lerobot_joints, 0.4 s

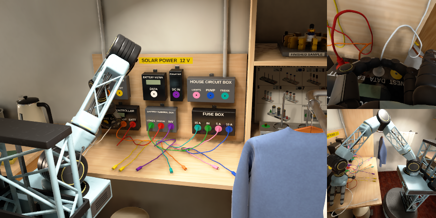R joints 22 43 57 105 -58 52 -39, 727 193 100, 21 -3 -98, -18 98 -7, 0, tips 0 -14 159, 30 118 163, 0 8 160, -30 117 163. Torso joints 461. Base. Camera -755 -720 836, 87 34 -35, 35 -94 -5
{"j1.pos": 22.3, "j2.pos": 43.5, "j3.pos": 57.0, "j4.pos": 105.0, "j5.pos": -57.7, "j6.pos": 51.8, "j7.pos": -39.3, "grip.pos": 0, "thumb_x.pos": 0.0, "thumb_y.pos": -14.3, "thumb_z.pos": 158.6, "index_x.pos": 30.3, "index_y.pos": 117.8, "index_z.pos": 163.1, "middle_x.pos": 0.0, "middle_y.pos": 7.7, "middle_z.pos": 160.3, "ring_x.pos": -30.3, "ring_y.pos": 117.1, "ring_z.pos": 163.2, "t1.pos": 461.2, "forward.pos": 0.0, "left.pos": 0.0, "turn_left.pos": 0.0}

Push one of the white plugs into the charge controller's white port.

{"j1.pos": 22.0, "j2.pos": 44.2, "j3.pos": 56.7, "j4.pos": 103.5, "j5.pos": -57.7, "j6.pos": 52.2, "j7.pos": -40.2, "grip.pos": 0, "thumb_x.pos": 0.0, "thumb_y.pos": -9.2, "thumb_z.pos": 155.5, "index_x.pos": 30.3, "index_y.pos": 120.4, "index_z.pos": 160.7, "middle_x.pos": 0.0, "middle_y.pos": -2.0, "middle_z.pos": 155.3, "ring_x.pos": -30.3, "ring_y.pos": 115.1, "ring_z.pos": 164.2, "t1.pos": 461.3, "forward.pos": 0.1, "left.pos": 0.0, "turn_left.pos": 0.0}
